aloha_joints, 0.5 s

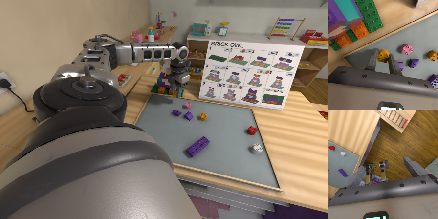R joints 132 32 -117 72 -57 98 -146, 496 -220 339, 0 0 -100, 0 -100 0, 110. L joints 67 80 -74 85 87 -83 13, 402 510 63, 0 0 -100, 14 -99 0, 30. Torso joints 336. Base. Head 60 43. Camera 81 72 454, 36 63 -68, 87 -50 0
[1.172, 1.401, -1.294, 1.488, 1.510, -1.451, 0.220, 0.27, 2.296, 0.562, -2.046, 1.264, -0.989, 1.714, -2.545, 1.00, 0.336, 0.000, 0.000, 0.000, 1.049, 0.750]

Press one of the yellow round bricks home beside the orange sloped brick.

[1.354, 1.369, -1.153, 1.235, 1.455, -1.750, -0.435, 0.00, 2.296, 0.562, -2.046, 1.264, -0.989, 1.714, -2.545, 1.00, 0.336, 0.000, 0.000, 0.000, 1.048, 0.750]
